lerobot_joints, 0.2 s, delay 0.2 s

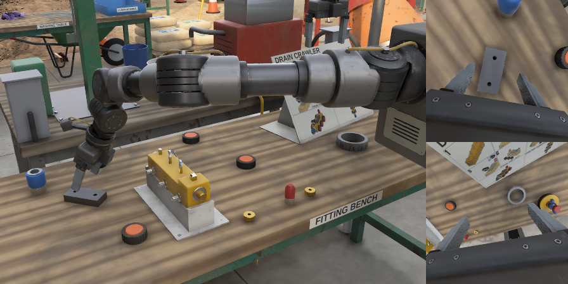R joints 144 -15 -135 79 -33 61 -165, 507 51 1154, 0 0 -100, 0 -100 0, 110. L joints 105 77 -123 64 -54 -4 -52, 470 800 884, 28 32 -91, 76 -66 0, 80. Torso joints 703. Base. Camera -577 893 1448, 83 -36 -42, -40 -92 -1
{"right_j1.pos": 144.2, "right_j2.pos": -15.3, "right_j3.pos": -134.6, "right_j4.pos": 79.0, "right_j5.pos": -33.4, "right_j6.pos": 61.1, "right_j7.pos": -164.6, "right_grip.pos": 100, "left_j1.pos": 104.7, "left_j2.pos": 77.2, "left_j3.pos": -122.9, "left_j4.pos": 64.0, "left_j5.pos": -54.5, "left_j6.pos": -4.3, "left_j7.pos": -52.4, "left_grip.pos": 73, "t1.pos": 702.8, "forward.pos": 0.0, "left.pos": 0.0, "turn_left.pos": 0.0}

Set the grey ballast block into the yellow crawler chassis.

{"right_j1.pos": 144.2, "right_j2.pos": -15.3, "right_j3.pos": -134.7, "right_j4.pos": 79.0, "right_j5.pos": -33.4, "right_j6.pos": 61.1, "right_j7.pos": -164.7, "right_grip.pos": 100, "left_j1.pos": 100.7, "left_j2.pos": 77.2, "left_j3.pos": -123.4, "left_j4.pos": 63.3, "left_j5.pos": -50.4, "left_j6.pos": -3.2, "left_j7.pos": -51.9, "left_grip.pos": 73, "t1.pos": 702.8, "forward.pos": -0.2, "left.pos": 0.0, "turn_left.pos": 0.0}
